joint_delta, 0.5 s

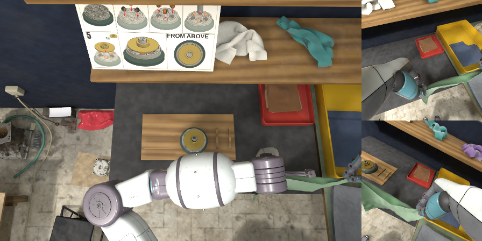R joints 147 57 -112 120 96 -69 54, 606 -174 327, -34 8 -94, 93 18 -32, 0, tips 21 54 153, 33 64 155, 6 65 153. L joints 110 53 -68 127 89 -89 96, 559 81 330, -37 -43 -82, -86 -17 48, 0, tips 20 -49 154, 31 -61 154, 5 -60 154. Torso joints 452. Base. Camera 458 383 1209, 25 5 -97, 19 -98 0

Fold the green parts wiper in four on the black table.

R510524508538565430505501t503520492i497484493m500495498 L483498516513624481546500t504475491i498515494m501507496 B500500500
